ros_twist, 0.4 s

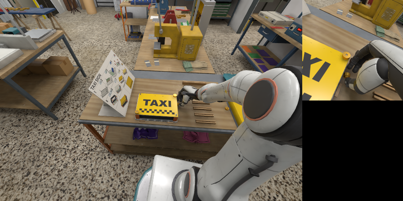R 566 69 52, -3 26 -97, 99 13 0, 26, tips 21 43 176, 33 90 178, 9 90 178, -14 57 93, -31 56 85. Base. Head 11 51. Camera 16 172 708, 62 13 -78, 20 -98 0

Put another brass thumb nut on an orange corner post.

twist: {linear: {x: 0.000, y: 0.005, z: -0.043}, angular: {x: 0.00, y: 0.01, z: -0.01}}
gripper: {position: 0.026}
thumb: {thumb_x: 0.000, thumb_y: 0.000, thumb_z: 0.000}
index: {index_x: 0.000, index_y: 0.000, index_z: 0.000}
middle: {middle_x: 0.000, middle_y: 0.000, middle_z: 0.000}
ring: {ring_x: 0.000, ring_y: 0.000, ring_z: 0.000}
little: {little_x: 0.000, little_y: 0.000, little_z: 0.000}
cmd_vel: {linear: {x: 0.000, y: 0.000}, angular: {z: 0.000}}
head: {pan: 0.00, tilt: 0.00}
